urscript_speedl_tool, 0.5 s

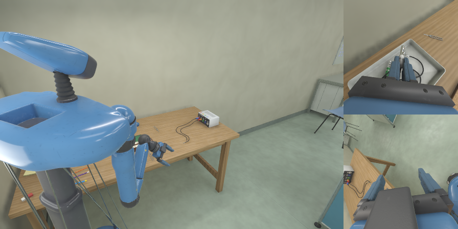R -13 784 957, 67 72 17, -25 44 -86, 94. L -980 846 1362, 21 65 73, 93 10 -35, 12. Base. Camera 1763, 0 44 90, 100 0 0

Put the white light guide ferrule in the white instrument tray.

speedl(in_tool([0.000, 0.000, 0.000, 0.00, 0.00, 0.00]), a=5) # right
rq_move(0) # right
speedl(in_tool([-0.110, 0.094, 0.071, 0.06, -0.13, -0.29]), a=5) # left
rq_move(254) # left
set_base([0.000, 0.000, 0.000])
